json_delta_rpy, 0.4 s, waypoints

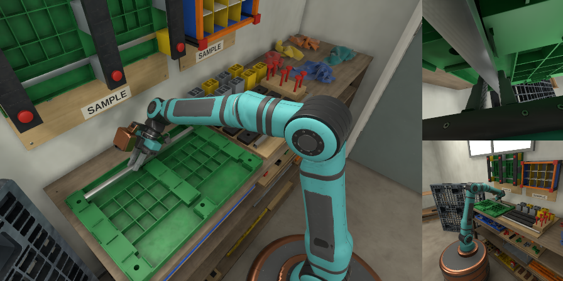R 737 300 51, -8 71 -70, -99 -11 0, 20. Camera 88 510 788, 53 -48 -70, -67 -74 1

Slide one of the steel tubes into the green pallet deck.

{"arm": {"position": {"x": 0.2, "y": -2.2, "z": -7.9}, "rotation": {"roll": -0.3, "pitch": 0.0, "yaw": 0.0}, "grip": 0.09}}
